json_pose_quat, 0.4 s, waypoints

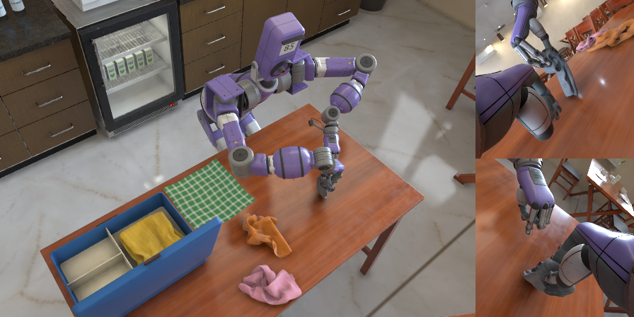R 555 -20 120, 0 -7 -100, 1 100 -7, 7, tips 16 31 125, 21 53 126, 4 53 126, -13 48 122. L 478 70 59, 34 -26 -90, -72 54 -43, 0, tips 21 -44 80, 17 -48 125, 6 -43 74, -10 -40 66. Base. Camera 1143 -976 1486, -50 41 -77, 61 80 3
{"right": {"position": [0.555, -0.020, 0.120], "rotation": [0.001, 0.006, 0.999, -0.035], "gripper": 0.007, "thumb": [0.016, 0.031, 0.125], "index": [0.021, 0.053, 0.126], "middle": [0.004, 0.053, 0.126], "ring": [-0.013, 0.048, 0.122]}, "left": {"position": [0.478, 0.070, 0.059], "rotation": [0.096, -0.435, 0.873, -0.197], "gripper": 0.000, "thumb": [0.021, -0.044, 0.080], "index": [0.017, -0.048, 0.125], "middle": [0.006, -0.043, 0.074], "ring": [-0.010, -0.040, 0.066]}, "base": [0.000, 0.000, 0.000]}

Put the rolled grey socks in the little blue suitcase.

{"right": {"position": [0.554, -0.022, 0.127], "rotation": [0.000, 0.003, 0.999, -0.044], "gripper": 0.000, "thumb": [0.017, 0.048, 0.120], "index": [0.020, 0.042, 0.122], "middle": [0.004, 0.047, 0.124], "ring": [-0.012, 0.047, 0.121]}, "left": {"index": [0.017, -0.048, 0.124], "middle": [0.006, -0.044, 0.075]}}
